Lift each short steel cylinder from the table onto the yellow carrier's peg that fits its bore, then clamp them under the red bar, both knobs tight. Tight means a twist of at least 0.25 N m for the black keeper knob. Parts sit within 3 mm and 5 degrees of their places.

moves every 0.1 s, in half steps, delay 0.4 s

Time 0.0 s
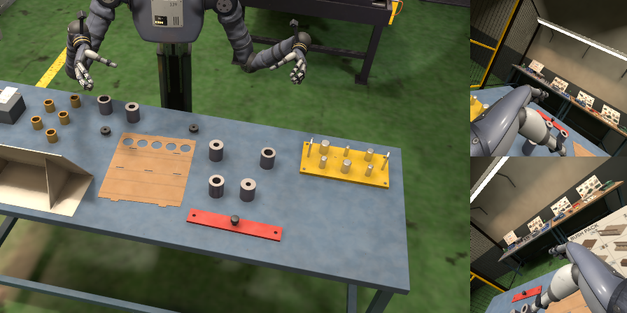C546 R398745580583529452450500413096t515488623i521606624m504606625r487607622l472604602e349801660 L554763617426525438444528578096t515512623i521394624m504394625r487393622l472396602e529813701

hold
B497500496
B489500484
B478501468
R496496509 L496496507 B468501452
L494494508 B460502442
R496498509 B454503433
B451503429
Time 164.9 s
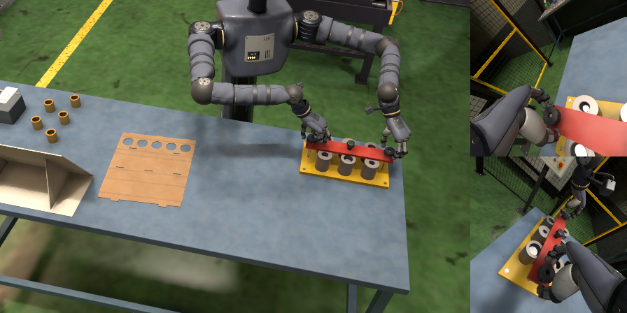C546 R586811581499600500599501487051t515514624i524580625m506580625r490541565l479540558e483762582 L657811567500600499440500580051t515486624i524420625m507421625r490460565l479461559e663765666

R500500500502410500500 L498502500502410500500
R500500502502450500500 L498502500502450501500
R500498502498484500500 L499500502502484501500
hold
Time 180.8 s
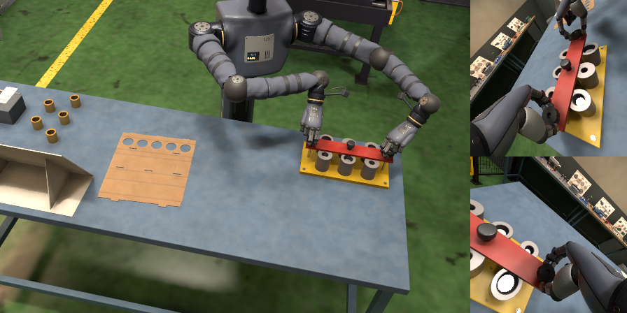C546 R586812581500600500482500402031t512522624i524568625m505568625r490543556l478542551e511763589 L657812567500600500583500556032t515477624i524431625m506430626r490457555l478458551e657768652

R504498499500488502500t500498500i500502500m500502500 L502496500500488500500t500502500i500498500m500498500
R502498501500472502500t501498500i500504500m500504500 L502498500500472500500t500503500i500497500m500497500
R500500502502454501500t502495499i500506500m500506500r500499501l500499501 L500500502500454500500t500506500i499494500m500494500r500501501l500501501e525498549
R498500500502434500500t503491499i500509500m501511500r500500503l500500503 L500500502500432500500t500509500i499489500m500491500r500501502l501503503
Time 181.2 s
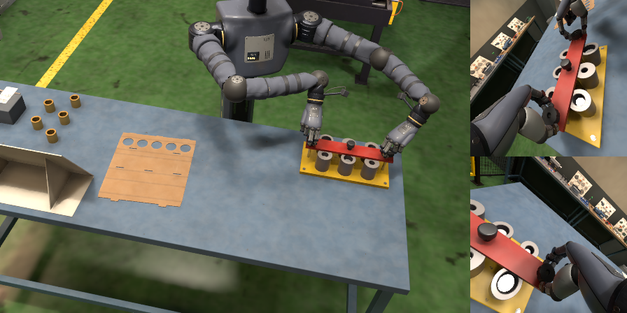C546 R586812581501600500483500401033t512521624i524569625m505568625r490543556l478542551e511763589 L657812567500600500583500556033t515477625i524430625m506429626r490457555l478458551e657768652

R498500499500418500500t502495500m501508500r500499504l501498505 L498500500500418500500t500506500i499492500m500495500r500502506l500501504
R496502501500412500500t502499501i500504500m501504500r501497505l501499503e425498480 L496500501500414500500t500502500i500498500r500501504l501501503
R498500500502414500500r500498506l501498505 L498498500498414500500r500502507l501500506
R498500500502416500500t501502500m500499500 L498500500498416500500m500500499
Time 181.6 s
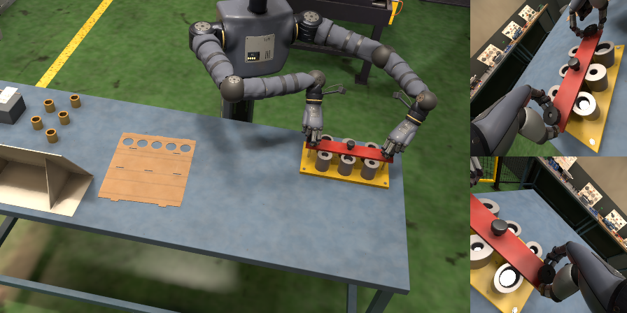C546 R587812581500600500504500400041t512517624i524573625m505573625r490543556l478542551e507762587 L657811567500600500569500572041t515481625i524426626m506426626r490457556l478459551e660768658

R500500500502416500500r500501503e447504493 L498500500500416500500m500500499r500501505
R500500500502414500500r500500502l500500502e455490495 L500500498500414500500
R500500498501414498500 L500498498500414500500l500500501
R500498498501418498500 L500500500500416500500
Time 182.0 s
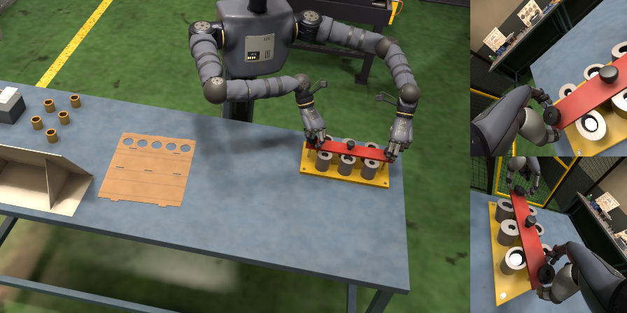C546 R586812581499600500567500426052t515513625i524579625m506580625r490540563l478539557e489762583 L657811567500600500506500600052t515486625i524420626m506420626r490460563l479461557e665765671

R500498498502420500500 L500500498500418500500
R500500500502418500500 L502502500500416500500e474498438
R500500500500414500500 L502500500502414500500
R500500500500410500500 L500500500502410501500
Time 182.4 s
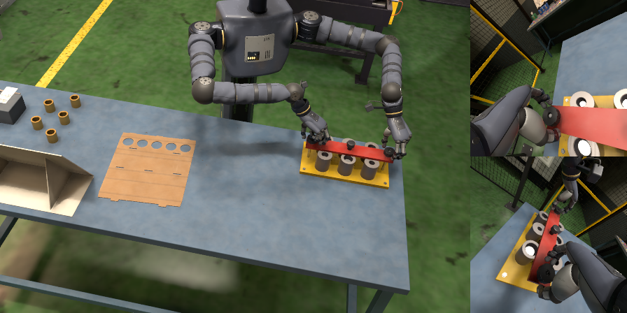C546 R586812581499600500596501473051t515514624i524579625m506579625r490540566l478539560e483761582 L657811567500600500453500588051t515486625i524420626m506420625r490460566l479461559e664765668

R500502500500402500500 L500502500502400501500e451500420
R500500502502410500500 L498500500502410500500
R500498502502448500500 L498498500502448500500
hold
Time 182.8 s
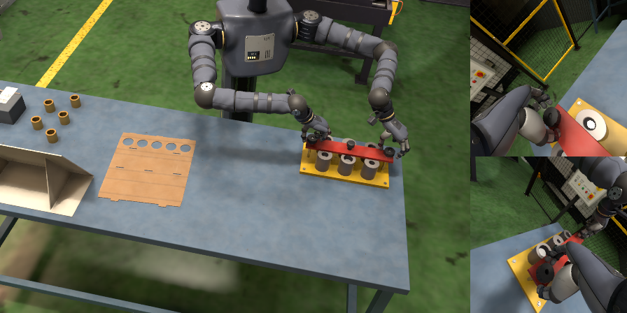C546 R586812581499600500594501533051t515514624i524579625m506579625r490540566l478539560e487767583 L657811567500600499411500545051t515486625i524420626m506420625r490460566l479461560e659764656

hold
R499500502498500500500
hold
hold
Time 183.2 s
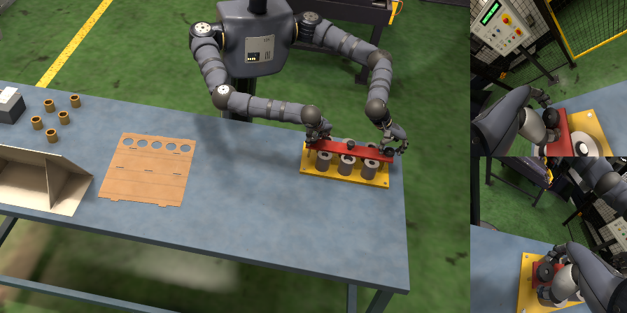C546 R586812580500600501560499580051t515514624i524579625m506579625r490540566l478539560e502770586 L657812566500600499401500487051t515486625i524420626m506420625r490460566l479461560e651765643

L500502500
R500498500
hold
hold
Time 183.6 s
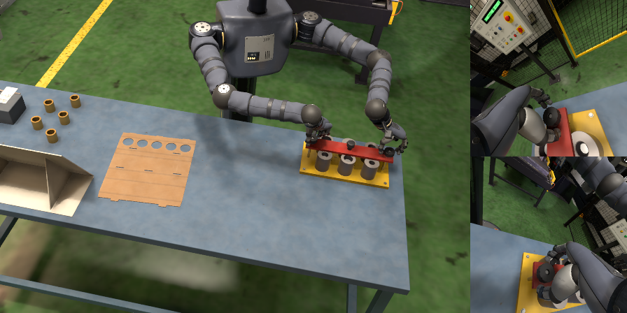C546 R586812581500600500560500580051t515514624i524579625m506579625r490540566l478539560e502770586 L657811567500600500401500488051t515486625i524420626m506420625r490460566l479461560e650765643

hold
R500500500500502500500t500507500i500493500m500493500 Lt500493500i500507500m500506500
Rt500512500i500488500m500488500 L500500500500502500500t500488500i500512500m500512500
R500500500500506500500t500512500i500488500m500488500 L500500500500506500500t500488500i500513500m500512500
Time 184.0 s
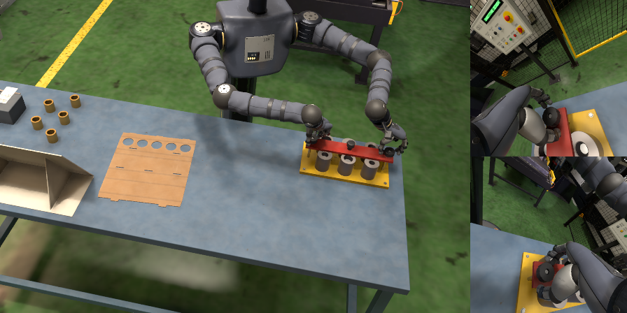C546 R586812581500600500560500580051t515514624i524579625m506579625r490540566l478539560e502770586 L657812567500600500401500488051t515486625i524420626m506420625r490460566l479461560e650765643

R500500500500512500500t500510500i500488500m500488500 L500500500500512500500t500488500i500513500m500512500
R498500500500528500500t501506499i499496499m500498499l501500499 L498500500500528500500t500493498i499504499m500502499
R498502499500548500500t503523494i498490497m500491496r500500498l501500498 L498500500500548500500t501476493i498510497m500509496r500500498l500500498
R497502497500570500500t505538485i497483494m499485492r500500497l501500497 L498502500500570500500t503461484i497518493m500516492r500500497
R500502498498586500500t506540483i497480493m499482492 L500500500500586500500t504458482i497521492m499519491l501500497e542492570
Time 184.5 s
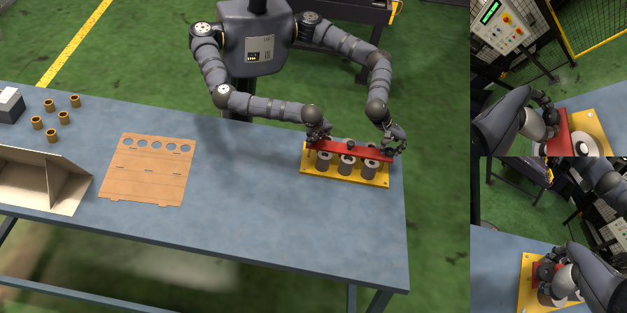C546 R587812581500600500563500578035t515521625i524571626m506570626r490540566l478539560e501770586 L657812567500600500400500491035t515479625i524430626m506430626r490460566l479461560e651765643

R500500500498588500500t506541482i497476492m499479491r500500497l501500497 L500500502500588500500t504458482i497523492m499521491r500500497
R500500502500584498500r500500497e461464493 L500498502500584500500r500500497l501499497
R502500501501582498500l501500498e479476497 L502498500500582500500t502459482i498524492r500500497
R500500502502584500500r500500497l500500498e498506500 L502500500498584500500r500500497l500500498
